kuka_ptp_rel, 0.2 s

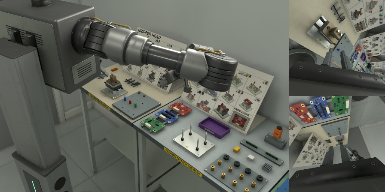R joints 53 80 -70 124 -42 12 55, 400 -311 1107, 19 68 -71, -97 26 -1, 21. L joints 54 41 -89 126 -35 -49 -24, 433 94 1007, 44 -47 -76, 18 -79 59, 26. Torso joints 927. Base. Camera -597 -877 1774, 69 47 -54, 56 -83 -1

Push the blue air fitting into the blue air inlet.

R: PTP_REL {A1 -0.03, A2 -0.01, A3 -0.03, A4 -0.30, A5 0.02, A6 0.24, A7 -0.19}
L: PTP_REL {A1 -0.71, A2 -8.84, A3 -2.93, A4 -4.77, A5 1.25, A6 -9.80, A7 -13.91}
L: GRIP(25.6)
